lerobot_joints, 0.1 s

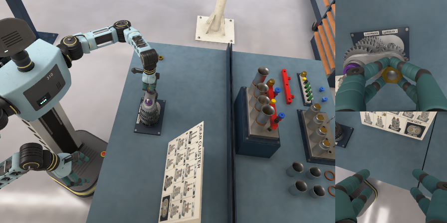R joints 74 61 -46 111 90 -90 96, 501 -219 1165, 37 34 -86, 66 -75 -1, 70, tips 19 -43 130, 19 43 131, -19 43 131, -19 -42 131. L joints 86 66 -73 102 91 -103 -37, 465 322 1070, 0 0 -100, -29 96 0, 0, tips 19 3 128, 19 -9 131, -19 -15 130, -19 16 131. Torso joints 735. Base. Camera 930 -373 2113, -25 49 -83, 87 50 3
{"right_j1.pos": 73.7, "right_j2.pos": 61.0, "right_j3.pos": -45.8, "right_j4.pos": 110.8, "right_j5.pos": 90.4, "right_j6.pos": -90.3, "right_j7.pos": 95.6, "right_grip.pos": 62, "right_thumb_x.pos": 18.6, "right_thumb_y.pos": -42.9, "right_thumb_z.pos": 130.4, "right_index_x.pos": 18.6, "right_index_y.pos": 43.0, "right_index_z.pos": 130.9, "right_middle_x.pos": -18.6, "right_middle_y.pos": 42.6, "right_middle_z.pos": 130.9, "right_ring_x.pos": -18.6, "right_ring_y.pos": -42.4, "right_ring_z.pos": 130.8, "left_j1.pos": 85.6, "left_j2.pos": 65.6, "left_j3.pos": -72.8, "left_j4.pos": 101.9, "left_j5.pos": 90.8, "left_j6.pos": -103.3, "left_j7.pos": -37.2, "left_grip.pos": 0, "left_thumb_x.pos": 19.2, "left_thumb_y.pos": 3.1, "left_thumb_z.pos": 128.4, "left_index_x.pos": 18.6, "left_index_y.pos": -9.1, "left_index_z.pos": 130.6, "left_middle_x.pos": -18.6, "left_middle_y.pos": -14.7, "left_middle_z.pos": 130.4, "left_ring_x.pos": -18.6, "left_ring_y.pos": 16.2, "left_ring_z.pos": 131.0, "t1.pos": 734.7, "forward.pos": 0.0, "left.pos": 0.0, "turn_left.pos": 0.0}

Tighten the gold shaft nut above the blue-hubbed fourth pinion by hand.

{"right_j1.pos": 73.7, "right_j2.pos": 60.7, "right_j3.pos": -46.0, "right_j4.pos": 110.4, "right_j5.pos": 90.2, "right_j6.pos": -90.3, "right_j7.pos": 95.5, "right_grip.pos": 63, "right_thumb_x.pos": 18.6, "right_thumb_y.pos": -43.6, "right_thumb_z.pos": 130.4, "right_index_x.pos": 18.6, "right_index_y.pos": 43.9, "right_index_z.pos": 130.9, "right_middle_x.pos": -18.6, "right_middle_y.pos": 42.4, "right_middle_z.pos": 130.9, "right_ring_x.pos": -18.6, "right_ring_y.pos": -43.5, "right_ring_z.pos": 130.8, "left_j1.pos": 84.7, "left_j2.pos": 65.0, "left_j3.pos": -71.7, "left_j4.pos": 101.0, "left_j5.pos": 90.2, "left_j6.pos": -103.7, "left_j7.pos": -73.2, "left_grip.pos": 0, "left_thumb_x.pos": 18.2, "left_thumb_y.pos": -3.9, "left_thumb_z.pos": 124.3, "left_index_x.pos": 18.6, "left_index_y.pos": 9.2, "left_index_z.pos": 121.0, "left_middle_x.pos": -18.6, "left_middle_y.pos": 1.4, "left_middle_z.pos": 123.3, "left_ring_x.pos": -18.6, "left_ring_y.pos": -4.3, "left_ring_z.pos": 122.1, "t1.pos": 734.8, "forward.pos": 0.3, "left.pos": 0.0, "turn_left.pos": 0.0}
